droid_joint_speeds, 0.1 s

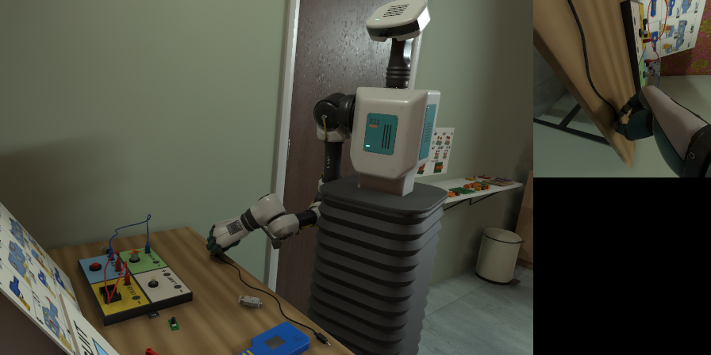R joints -16 2 113 -42 -65 8, 325 -367 14, -13 -62 -77, 98 -21 0, 2, tips 15 35 125, 16 59 126, 7 44 74, -10 40 66, -21 40 59. Torso joints 350. Base. Camera 1079 367 501, -78 -58 -22, -61 79 7

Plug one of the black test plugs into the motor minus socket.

[0.00, 0.00, 0.00, 0.00, 0.00, 0.00, 1.00, 0.000, 0.041, -0.016, 0.005, -0.037, -0.016, 0.000, 0.000, -0.016, 0.001, 0.000, -0.022, 0.006, 0.000, -0.014, 0.000, 0.000, 0.000, 0.00]
